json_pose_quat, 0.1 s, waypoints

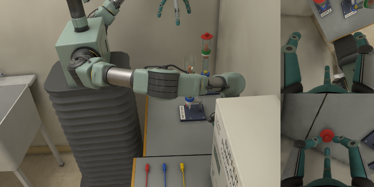R 580 -334 67, 0 0 -100, 2 100 0, 34, tips 0 -25 147, 21 12 146, -22 13 147. L 447 95 409, 0 0 -100, 0 -100 0, 142, tips 0 82 147, 71 -41 147, -71 -41 147. Base. Camera 306 -1057 844, -5 80 -60, 99 -3 -12
{"right": {"position": [0.580, -0.334, 0.067], "rotation": [0.001, -0.009, -1.000, -0.001], "gripper": 0.034, "thumb": [0.000, -0.025, 0.147], "index": [0.021, 0.012, 0.146], "middle": [-0.022, 0.013, 0.147]}, "left": {"position": [0.447, 0.095, 0.409], "rotation": [0.001, -1.000, 0.000, 0.001], "gripper": 0.142, "thumb": [0.000, 0.082, 0.147], "index": [0.071, -0.041, 0.147], "middle": [-0.071, -0.041, 0.147]}, "base": [0.000, 0.000, 0.000]}

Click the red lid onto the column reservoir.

{"right": {"position": [0.581, -0.334, 0.061], "rotation": [-0.001, -0.003, -1.000, 0.000], "gripper": 0.033, "thumb": [0.000, -0.024, 0.146], "index": [0.021, 0.013, 0.146], "middle": [-0.021, 0.012, 0.146]}, "left": {"position": [0.447, 0.097, 0.409], "rotation": [0.000, -1.000, 0.000, 0.001]}}
